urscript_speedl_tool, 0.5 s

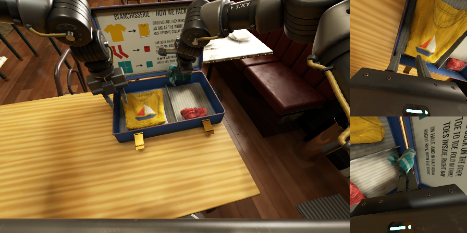R 21 395 585, -14 81 57, -19 -59 79, 3. L -209 402 382, 5 100 0, 93 -5 36, 40. Base. Head 0 52. Camera 555, 0 79 61, 100 0 0

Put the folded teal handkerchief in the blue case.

speedl(in_tool([-0.004, -0.035, 0.064, -0.15, -0.01, 0.00]), a=5) # right
rq_move(243) # right
speedl(in_tool([0.000, 0.000, 0.000, 0.00, 0.00, 0.00]), a=5) # left
rq_move(163) # left
set_base([0.000, 0.000, 0.000])
set_head([0.00, 0.00])
